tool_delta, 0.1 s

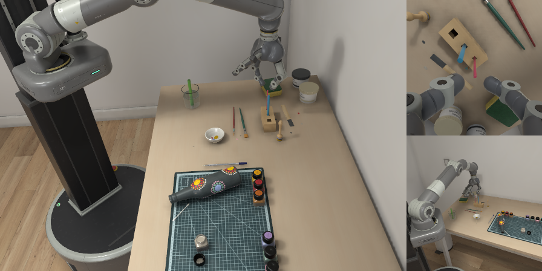R 166 727 1125, -1 100 0, -73 0 68, 24, tips 0 -25 176, 30 124 157, 0 22 178, -30 124 157. Camera 893, -6 65 76, 100 9 0

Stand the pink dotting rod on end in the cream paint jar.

R500500500500500500499t500500500i500500500m500501500r500500500
